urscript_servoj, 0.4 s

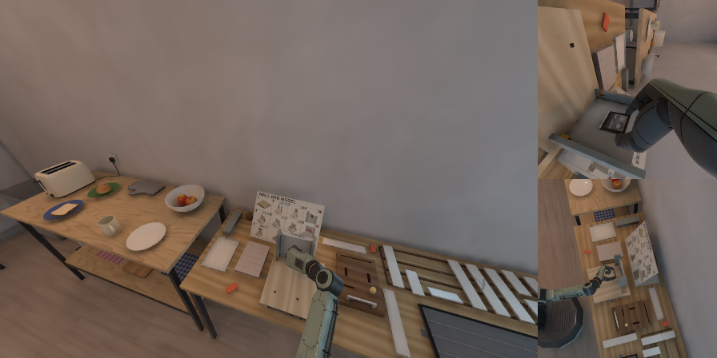R joints -5 4 104 49 -67 -122, 624 193 190, 81 19 -56, -24 97 -2, 28, tips 19 24 149, 19 88 150, 8 54 76, -14 52 67. Torso joints 757. Base. Head 31 33. Camera 106 46 957, 72 43 -55, 51 -86 0
servoj([-0.0839, 0.0663, 1.8183, 0.8481, -1.1688, -2.1269])
rq_move(193)
set_thumb([0.019, 0.024, 0.149])
set_index([0.019, 0.088, 0.150])
set_middle([0.008, 0.054, 0.076])
set_ring([-0.014, 0.052, 0.067])
set_torso([0.757])
set_base([0.000, 0.000, 0.0000])
set_head([0.5403, 0.5782])

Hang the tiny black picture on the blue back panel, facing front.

servoj([-0.1502, 0.1344, 1.7023, 0.8501, -1.0706, -2.1572])
rq_move(227)
set_thumb([0.020, 0.036, 0.147])
set_index([0.021, 0.075, 0.148])
set_middle([0.008, 0.053, 0.077])
set_base([0.000, 0.000, -0.0001])
set_head([0.5403, 0.5802])
